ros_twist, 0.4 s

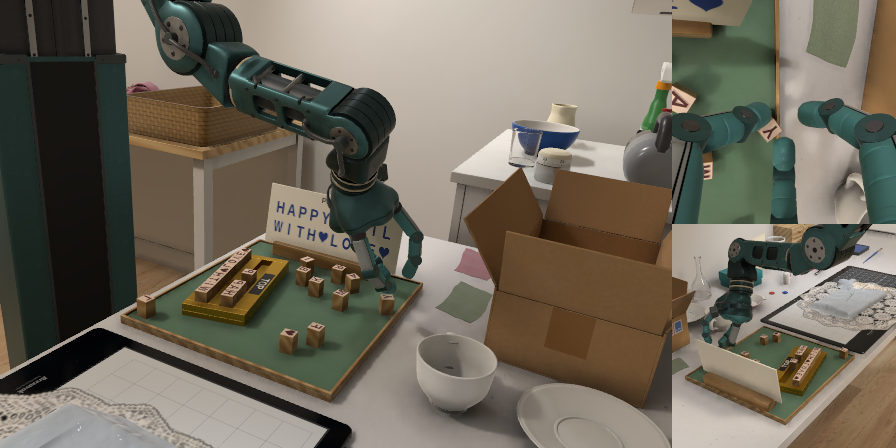R 532 166 64, 31 35 -88, 94 -25 23, 24, tips 0 -20 153, 18 11 153, -18 10 153. Base. Camera 923 -443 399, -60 72 -35, 75 65 8

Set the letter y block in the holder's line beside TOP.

twist: {linear: {x: 0.017, y: -0.014, z: -0.055}, angular: {x: 0.00, y: 0.00, z: 0.00}}
gripper: {position: 0.020}
thumb: {thumb_x: 0.000, thumb_y: 0.006, thumb_z: 0.000}
index: {index_x: -0.006, index_y: -0.004, index_z: 0.000}
middle: {middle_x: 0.008, middle_y: -0.005, middle_z: 0.000}
cmd_vel: {linear: {x: 0.000, y: 0.000}, angular: {z: 0.000}}
